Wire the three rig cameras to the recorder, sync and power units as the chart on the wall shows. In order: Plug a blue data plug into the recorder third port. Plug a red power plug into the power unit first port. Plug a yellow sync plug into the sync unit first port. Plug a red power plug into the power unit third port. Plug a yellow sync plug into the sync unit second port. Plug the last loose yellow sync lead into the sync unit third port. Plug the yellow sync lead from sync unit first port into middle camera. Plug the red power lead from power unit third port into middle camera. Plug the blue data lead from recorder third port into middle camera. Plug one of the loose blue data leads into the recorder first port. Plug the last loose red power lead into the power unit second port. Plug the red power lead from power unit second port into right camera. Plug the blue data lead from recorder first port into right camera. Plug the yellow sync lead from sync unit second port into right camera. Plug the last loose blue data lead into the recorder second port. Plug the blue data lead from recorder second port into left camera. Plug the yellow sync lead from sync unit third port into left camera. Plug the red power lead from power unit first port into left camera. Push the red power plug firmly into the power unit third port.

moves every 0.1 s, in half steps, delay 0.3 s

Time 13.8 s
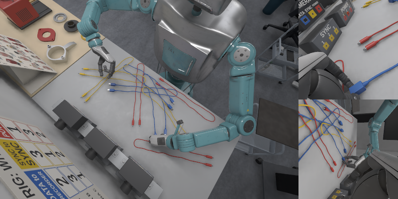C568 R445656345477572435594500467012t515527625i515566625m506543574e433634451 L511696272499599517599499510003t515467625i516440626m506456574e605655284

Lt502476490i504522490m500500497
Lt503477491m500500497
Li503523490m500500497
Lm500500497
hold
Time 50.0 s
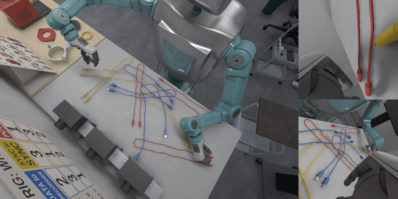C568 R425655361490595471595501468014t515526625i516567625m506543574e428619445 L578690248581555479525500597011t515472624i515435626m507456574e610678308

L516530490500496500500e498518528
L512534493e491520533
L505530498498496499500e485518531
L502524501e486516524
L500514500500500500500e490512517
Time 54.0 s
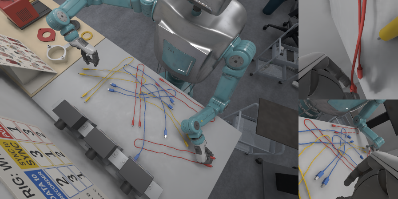C568 R425655361490595471595501468014t515526625i516567625m506543574e428620445 L581689247582555481522500597001t515465625i517443627m507455562e602685319

L465484499500528500500e496506514
L463486507501544498500
L461490512501556498500
L459490516498562499500
L457492520499566502500t503478492i504522491
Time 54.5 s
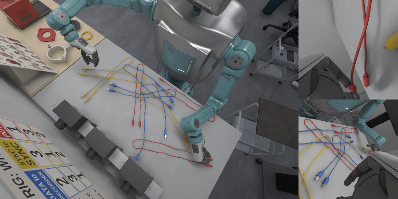C568 R425655361490595471595501468014t515526625i516567625m506543574e428620445 L575687246578555469537500593001t515465625i516443627m507455562e600686320

L457492521500568500500t504475490i505526488
L457492521500568500500t505472488i506529486
L459494521500568500500t505468486i506531484
L459496521500566500500t505465483i507534481
L459496521502566501500t505464482i507535480
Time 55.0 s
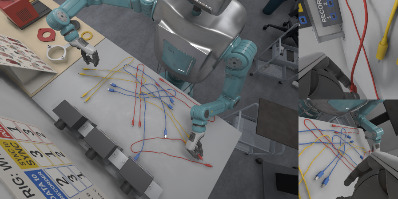C568 R425655361490595471595500468014t515526625i516567625m506543574e428620445 L564684249552554434579500562001t515465625i516444627m507455562e617684324

L460496519502568501500
L460496519500568500500t505465483
L461498517500568500500
L459498516502568501500
L465496512502556501500e519374418
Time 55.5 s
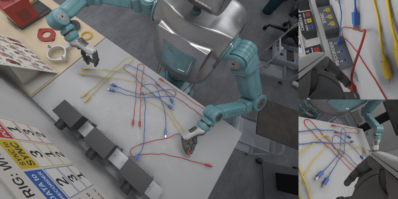C568 R425655361490595471595500468014t515526625i516567625m506543574e428620445 L549683255499554416600500498000t516465624i516444626m507455562e639669317

L474498508500544500500
L478498505500538500500
L470496508500534500500
L456496514500528500500
L430500531500518500500t505470487i506530485
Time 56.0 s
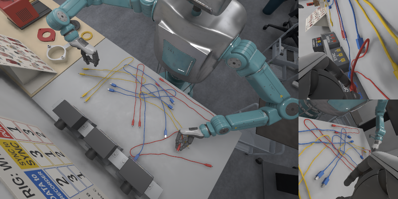C568 R425655361490595471595501468014t515526625i516567625m506543574e428620445 L539682259460554426588500452000t516465624i516444626m507455562e647640299

L406500544t504477491i504523490m500500499
L396498546t503482494i503518493
L396498546t503480493i504520492
L395498548t502482494i503519493
L395500548t503478492i503522491m500500501
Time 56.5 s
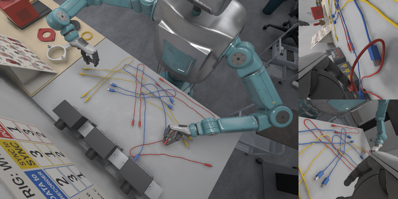C568 R425655361490595471595501468014t515526625i516567625m506543574e428620445 L523682266445553435576500435001t516465625i516444626m507455562e636643291

L396502546t503480493i502521492
L397502549
L397502549t504477491i505524490
L395504548t504473489i505527487
L396508546t504470487i506530485
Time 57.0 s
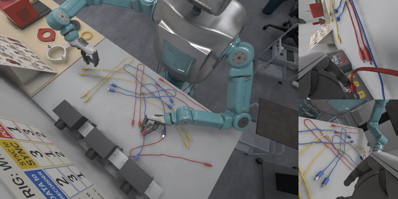C568 R425655361490595471595501468014t515526625i516567625m506543574e428620445 L492682279446554435576499436001t515465625i516443627m507455562e609665292

L396508546t505467485i507533483
L395508543t505464482i507535480
L395510543
L395514539
L394518536t505465483
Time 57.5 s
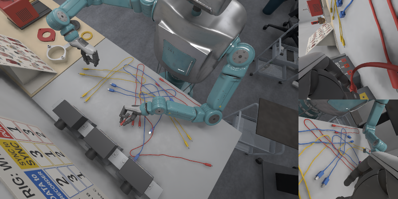C568 R425655361490595471595501468014t515526625i516567625m506543574e428620445 L464683292446554435576499436001t516465625i516444626m507455563e580672299

L400522528e412460531
L411526520e420446515
L434526504502500501500e440448505
L458524491e460460501
L481516489e480476500
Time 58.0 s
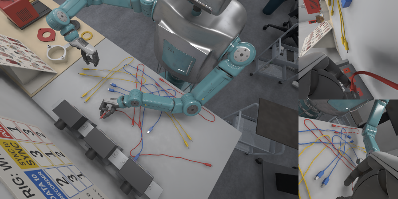C568 R425655361490595471595501468014t515526625i516567625m506543574e428620445 L437688301446554435576499436000t516465625i516444626m507455563e553667310

L494506495t505467484i507533482
Lt504474489i505527488m500500499
Lt502481493i503519492
Lt502482494i503518493
L499498497
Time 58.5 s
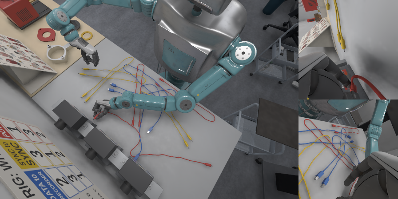C568 R425655361490595471595501468014t515526625i516567625m506543574e428619445 L429692301446554436576500436000t516465625i516444626m507455563e544658311

L496498494504502497500
L495498491e492478485
L495498491e493480488
L495500491498500499500e491482491
L494500493497502496500
L494500493t503481493i504519492m500500501
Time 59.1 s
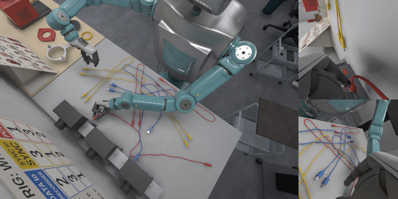C568 R425655361490595471595501468014t515526625i516567625m506543574e428620445 L428692300446555437576500435001t515465625i516443627m507455562e543655310

Lt502477491i504523490
Lt502474489i504526488
Lt503471487i502529486
Lt504467485i505533483
Lt504466484i507534482
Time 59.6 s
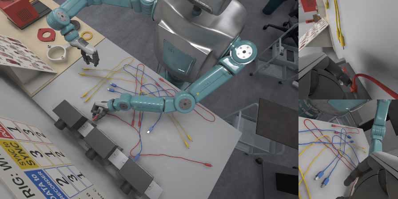C568 R425655361490595471595501468014t515526625i516567625m506543574e428620445 L427691298446556437575498434001t517465625i519444627m507455562e541652308

Lt504465482i507536480
L498500495498502499500
L495500491495506496500t504465483
L495500487494508493500e488468488
L495498487e489472490
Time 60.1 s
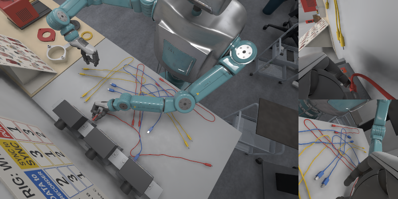C568 R425655361490595471595501468014t515526625i516567625m506543574e428620445 L427692298446556437575498434000t516464624i516444626m507455563e541652308

hold
hold
hold
L495502487495506496500t503465482i507537479
L493502481494510495500t503464482
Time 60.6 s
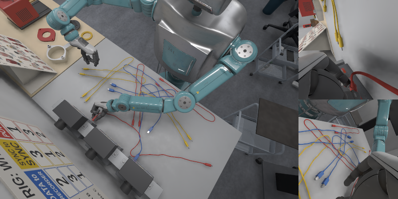C568 R426655361490595471595501468014t515526625i516567625m506543574e428620445 L427691298445556438572494431000t517464624i517443627m507455563e539648307

L494500480495508497500i507538479
L495500482496502498500t501465482i508538478
hold
hold
L500502496504494506500
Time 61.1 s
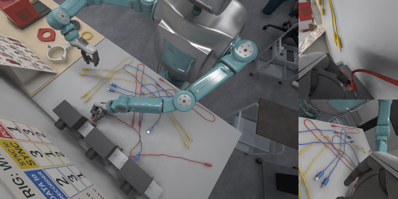C568 R426655361490595471595501468014t515526625i516567625m506543574e428620445 L426691297443556439568490428000t519463624i516443627m507455563e538644306

L504502502508490511500e515522496
L504500502506492510500
L502500501503496504500
L502500501502498501500
hold
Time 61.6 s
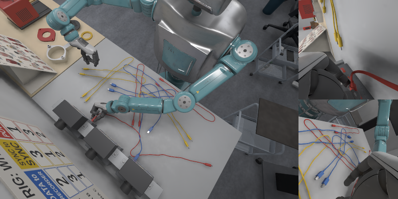C568 R425655361490595471595501468014t515526625i516567625m506543574e428620445 L426691297444556439571494430000t517463624i516443627m507455563e539646306

R499502502t500502500i500498500 Lt503473488i506531485
R489510504499506502500t500505499i500497499 L500500500t501490497i502511497
R480518508497512505500t501514496i501488497m500500498 Lt500501500i500499500e497490496
R477524511493522510500t500503499i500499500m499500500 Lt500501500i500499500
R477526511490532515500t501508498i501493498m500500498 Lt500501500i500499500
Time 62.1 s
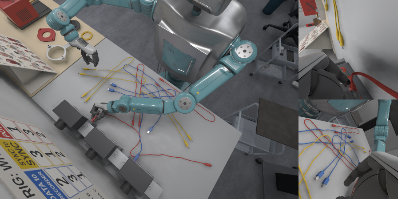C568 R425656361489595471595501468013t515527625i516566625m506543574e428620445 L427691297444556439572497431000t517464624i516443627m507455563e540647306

R474532512488542521500t499493502i499505502m500500501 L500498500t500502499i500499499
R472536513486550524500 L502496501t500505500i499494499m500500502
R469538514485552526500 L516486514t499508500i499491498m500499504
R469538514484552525500 L533472524t499505500i499494499m500501505
R473538511484550524500i500501500 L552458525503508495500t499502500i500498500m499502507
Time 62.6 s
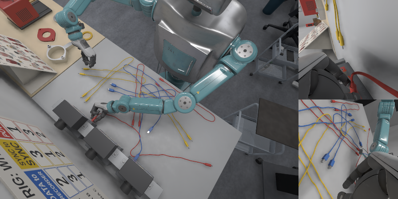C568 R417663364468590470581509442004t515533623i516562625m506543573e432618455 L427691297444556439572497431004t517467624i516440627m507455563e540646305

R475536510485546522500 L565450522505516489500i500501500m499502506
R477534507488544521500 L570450516507518486500i500502500m500500505
R477534507488542521500 L574452508508518484500m500500502
R478534505488542521500 L574454502508520484500m500500502
R476538504487546523500 L582450495509522482500
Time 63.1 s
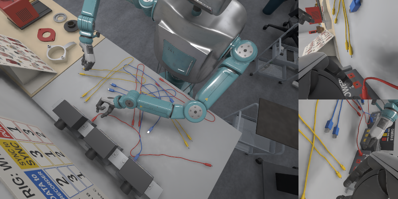C568 R409672368439576481544513411011t515529624i515565626m506543574e438616466 L439682303443560444567495426012t516472624i515433626m506457572e549645295

R474540503484550525500 L592446488509524482500
R477536502484548524500 L595446481509526480500
R479534501488540521500 L595446477509526480500
R484534501490528515500 L594446474509526480500
R488532503496518509500 L595448472509526480500
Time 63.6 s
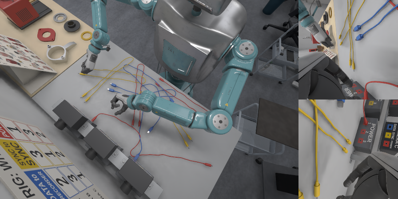C568 R402682370421561502503507400011t515529624i515565626m506543574e436621461 L461669302443571459551491414012t515472624i515434626m506457574e564632280

R492520503498508504500 L595450468509526480500
R496506500499502502500 L594452465509524480500
R500500500 L595452463509524480500
L594452460510526478500e545472495
L593454458510526478500e535470497
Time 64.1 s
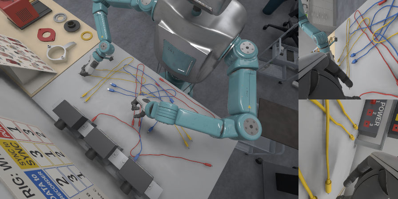C568 R399689371417554514484500401011t515529624i515565626m506543574e433630453 L484657296448582476530491405012t515472624i515434626m506457574e582623273

L591454457509526480500e529474498
L589454456509524480500e527476499
Re497494496 L588458455509522482500e524472500
L579464460506516487500e532474502
L566470467503508493500
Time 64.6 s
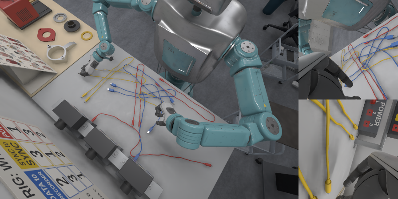C568 R399689371417554514484500401011t515529624i515565626m506543574e433630453 L512644286462592495504496400012t515472624i515434626m506457574e594617272

L541482479
hold
hold
hold
hold
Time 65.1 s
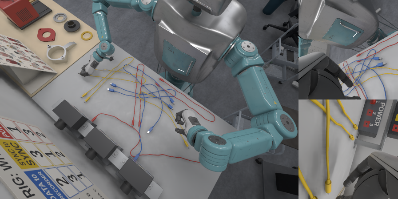C568 R399689371417554514484500401011t515529624i515565626m506543574e433630453 L528637278469595502494500400012t515472624i515434626m506457574e602612272

R494518499
R487536500
R488540501
R496532500
R500522500
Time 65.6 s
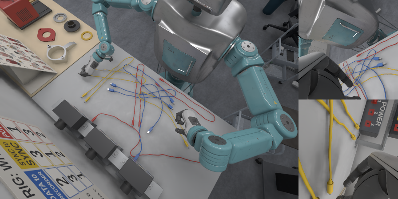C568 R398691371417554514484500401011t515529624i515565626m506543574e433630453 L528637278469595502494500400012t515472624i515434626m506457574e601612272

R500514500
R500506500
hold
hold
Rt500505500i500495500
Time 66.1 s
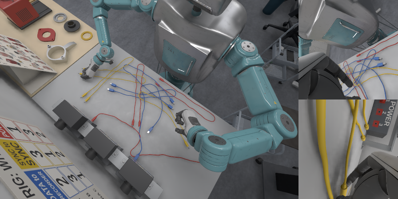C568 R397697371417554514484500401010t515529624i515565625m506543574e433634451 L528637278469595502494500400012t515472624i515434626m506457574e601612272

hold
R499504502501500498500t501505500i501494500
Rt501505500i501493500
Ri501492499
Rt500504500i501491499
Rt500504499i501492498
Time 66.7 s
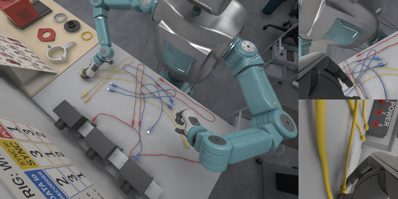C568 R397697370417554513484500401005t515533624i515563626m506543574e433634451 L528637278469595502494500400012t515472624i515434626m506457574e601612272

Rt502513495i503483494m500500498
Rt503522491i505475489m500500497
Rt503524490i505473488m500500497
Rt503524490i505473488m500500497
Rm500500497
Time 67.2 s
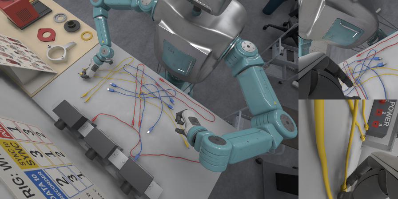C568 R397697370417554513484500401000t515536624i516559626m506543573e433634451 L528637278469595502494500400012t515472624i515434626m506457574e601612272

Rm500500497
Rm500500497
hold
Rm500500497
hold
Rm500500497
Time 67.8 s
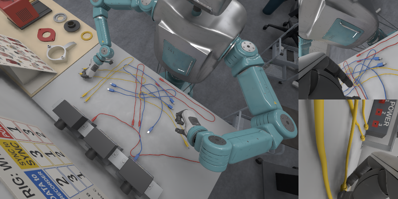C568 R397697370417554513484500401000t515537624i516558626m506544568e433634451 L528637278469595502494500400012t515472624i515434626m506457574e601612272

R501502503
R501500503
R499492502m500501499
R499482502
R500468500t503521492i504476490m500501499
R500462500t501514495i502483494
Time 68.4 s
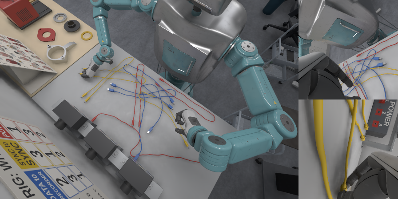C568 R397697371417554513484500401000t515537624i516558626m507544564e433633451 L528637278469595502494500400012t515472624i515434626m506457574e601612272

R500468500t501511496i502487495
R500484500
hold
hold
R512486488500496500500t502514496i503485495
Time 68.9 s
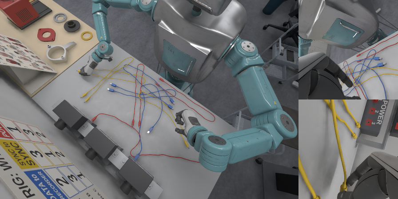C568 R397690371417554514484500401001t515536624i516558626m507545563e433630453 L528637278469595502494500400012t515472624i515434626m506457574e601612272

R530474474500492500500t502516495i503483494
R552470456500482500500t502517494
R569476444500470500500i502482493
R575482436500464500500e492504479
R576488432500462500500
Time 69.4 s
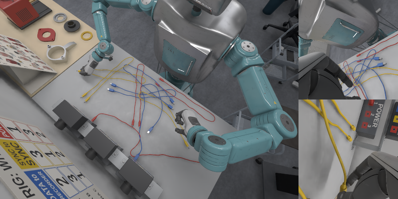C568 R400687368417554511487500401001t515536624i517558626m507545563e433630453 L528637278469595502494500400012t515472624i515434626m506457574e601612272

R577490430501462498500
R577494430501464498500
R575494430498464499500
R574496429498462499500
R572498428501462498500e492512447
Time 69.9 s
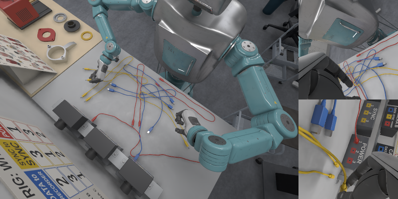C568 R417682352417554488514501401001t515536624i516558626m507545563e431632446 L528637278469595502494500400012t515472624i515434626m506457574e601612272

R572500428501464498500e491508440
R568500426500464500500
R567502423500462500500
R567504423501462498500t503518493i504481492
R564506422499464497500t502516494i503482493
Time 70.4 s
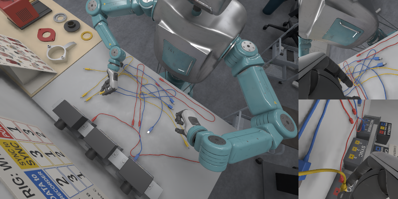C568 R439681330427555459549501413001t515536624i516558626m507545563e429637433 L528637278469595502494500400012t515472624i515434626m506457574e601612272

R560508420498466499500t503520493i504479492
R558508419500468500500t503524491i503476490e508492418
R555508416500480500500t504527489i500473487e517496408
R554512410t509527487i496471484
R548518408t514529485i503467481
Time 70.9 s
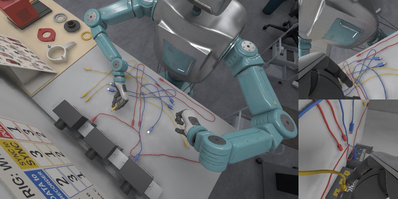C568 R457683308445555438575500434000t515536624i521557626m507545563e429639414 L528637278469595502494500400012t515472624i515434626m506457574e601612272

R538520405t516532484i506466481
R520524412
R504526422t517532484i506467482
R491522440
R486516460
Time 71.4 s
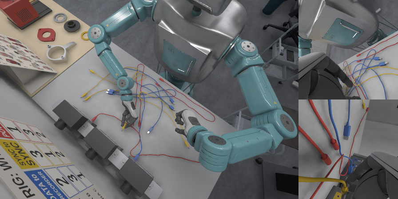C568 R470686284451555433581500441000t508538623i517556626m507545563e438642389 L528637278469595502494500400012t515472624i515434626m506457574e601612272

R489510481t516531485i506470484
Rt510524490i504477490m500500499
Rt503517493i503485494
Rt495515494
hold
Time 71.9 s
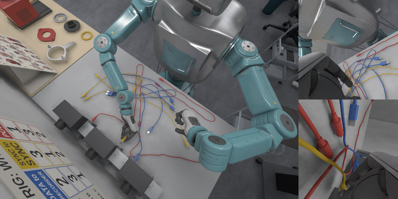C568 R469691270451555433581500441000t519536624i516557626m507545563e445643379 L528637278469595502494500400012t515472624i515434626m506457574e601612272

R498498499496492503500t494515495i502484494m500500501
R497498501493482506500
R495498502489474508500
R493498501489472510500
R494498499490480506500
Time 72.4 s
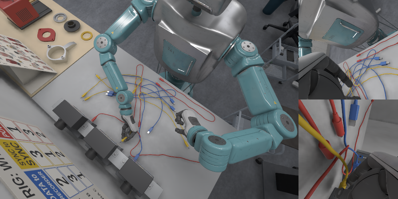C568 R469692270451555433581500441000t523537624i516558626m507545562e445643379 L528637278469595502494500400012t515472624i515434626m506457574e601612272

R500500500496490503500t496516494i503483494
R500500500
R500498500500500500500
hold
hold
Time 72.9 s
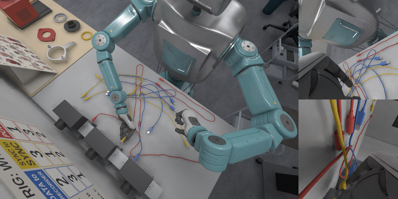C568 R469691270463546420591502459000t521536624i516558626m507545563e443641381 L528637278469595502494500400012t515472624i515434626m506457574e601612272

R498502499500504500500
R495502496500510500500t497515495i503481493
R494500493
R494502493500504500500
R494500493
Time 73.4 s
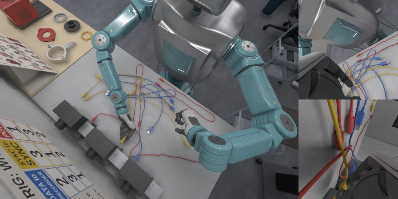C568 R468691270462546420591502458000t519537624i516558626m507545563e443641381 L528637278469595502494500400012t515472624i515434626m506457574e601612272

R491500491501500503500t500518493i504481492
R491498491t500522491i504477490
R491498491t500525489i504474488
Rt501527488i503471486
Rt505530486i503468483
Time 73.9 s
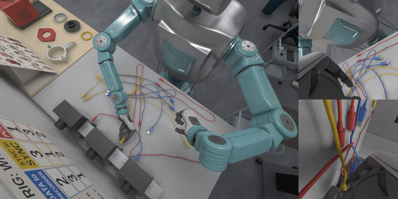C568 R467691269459546421589502455000t517536624i516558626m507545563e444642380 L528637278469595502494500400012t515472624i515434626m506457574e601612272

Rt509532484i505465481
Ri506466481
R496500498
R499500502500502500500t511532484
R502500505499502497500
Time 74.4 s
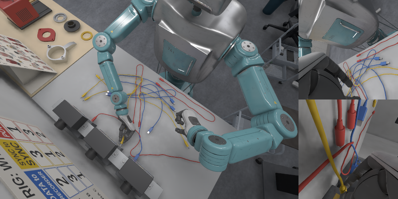C568 R467691268459546421589503455000t511537624i517557626m507545563e444641380 L528637278469595502494500400012t515472624i515434626m506457574e601612272

R505502509
Rt510526488i504472486
Rt510519492i503479491m500500499
Rt510516495i502483494
Rt507516494
